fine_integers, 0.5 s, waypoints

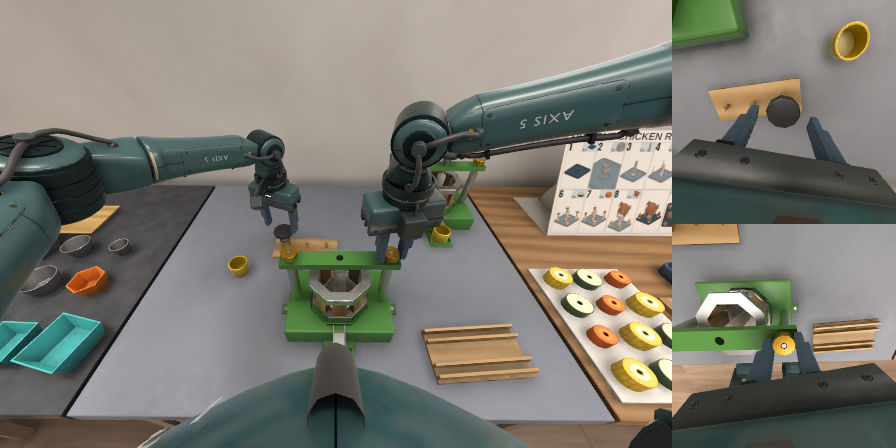R 385 -97 204, -1 0 -100, 19 -98 0, 29. L 572 143 100, 0 0 -100, 36 93 0, 68. Base. Head 0 43. Camera 112 0 528, 73 0 -68, 0 -100 0
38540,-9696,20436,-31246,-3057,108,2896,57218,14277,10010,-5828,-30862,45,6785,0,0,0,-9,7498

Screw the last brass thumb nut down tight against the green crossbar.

38595,-9787,20406,-31278,3486,102,8,57291,14210,10062,-5829,-30858,39,6785,-7,-4,-1,-88,7503
